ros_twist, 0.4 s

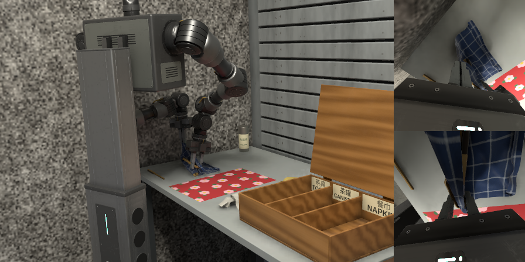R 386 -10 40, -19 10 -98, 89 -41 -21, 27. L 478 126 126, 5 0 -100, 17 -99 1, 2. Base. Camera -1256 -1229 639, 79 58 -21, 58 -81 -6

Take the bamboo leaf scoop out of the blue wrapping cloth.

right_twist: {linear: {x: -0.001, y: 0.000, z: -0.001}, angular: {x: 0.00, y: 0.00, z: 0.00}}
right_gripper: {position: 0.000}
left_twist: {linear: {x: -0.001, y: -0.002, z: 0.021}, angular: {x: 0.00, y: 0.00, z: 0.00}}
left_gripper: {position: 0.000}
cmd_vel: {linear: {x: 0.000, y: 0.000}, angular: {z: 0.000}}
